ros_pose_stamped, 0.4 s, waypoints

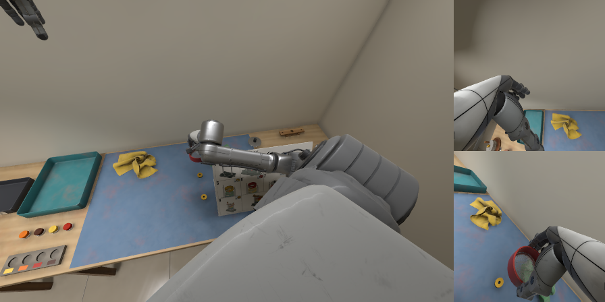R 541 -279 180, 1 6 -100, 98 -18 0, 75, tips 11 3 134, 25 94 135, 6 95 135, -11 90 131. L 692 -62 670, 0 0 -100, -100 0 0, 104, tips 9 10 133, 25 -112 135, 6 -113 135, -11 -113 131. Base. Head -43 52. Camera 111 -54 783, 45 -43 -79, -69 -73 0
right_pose: {position: {x: 0.5408, y: -0.2786, z: 0.1802}, orientation: {x: -0.767, y: -0.641, z: -0.024, w: 0.017}}
right_gripper: {position: 0.0748}
right_thumb: {thumb_x: 0.0109, thumb_y: 0.0035, thumb_z: 0.1339}
right_index: {index_x: 0.0253, index_y: 0.0938, index_z: 0.1353}
right_middle: {middle_x: 0.0065, middle_y: 0.0951, middle_z: 0.1354}
right_ring: {ring_x: -0.0112, ring_y: 0.0898, ring_z: 0.1314}
left_pose: {position: {x: 0.6917, y: -0.0615, z: 0.6700}, orientation: {x: 0.707, y: -0.707, z: -0.001, w: 0.000}}
left_gripper: {position: 0.1037}
left_thumb: {thumb_x: 0.0088, thumb_y: 0.0099, thumb_z: 0.1331}
left_index: {index_x: 0.0249, index_y: -0.1124, index_z: 0.1349}
left_middle: {middle_x: 0.0065, middle_y: -0.1126, middle_z: 0.1353}
left_ring: {ring_x: -0.0113, ring_y: -0.1132, ring_z: 0.1313}
base: {forward: 0.0000, left: 0.0000, turn_left: 0.000}
head: {pan: -0.758, tilt: 0.900}

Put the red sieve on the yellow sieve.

right_pose: {position: {x: 0.4961, y: -0.4175, z: 0.2279}, orientation: {x: -0.746, y: -0.665, z: -0.021, w: 0.015}}
right_gripper: {position: 0.0598}
right_thumb: {thumb_x: 0.0119, thumb_y: 0.0257, thumb_z: 0.1332}
right_index: {index_x: 0.0241, index_y: 0.0804, index_z: 0.1346}
right_middle: {middle_x: 0.0063, middle_y: 0.0878, middle_z: 0.1342}
right_ring: {ring_x: -0.0112, ring_y: 0.0895, ring_z: 0.1314}
left_pose: {position: {x: 0.6916, y: -0.0612, z: 0.6700}, orientation: {x: 0.707, y: -0.707, z: -0.001, w: 0.000}}
base: {forward: 0.0001, left: 0.0001, turn_left: 0.000}
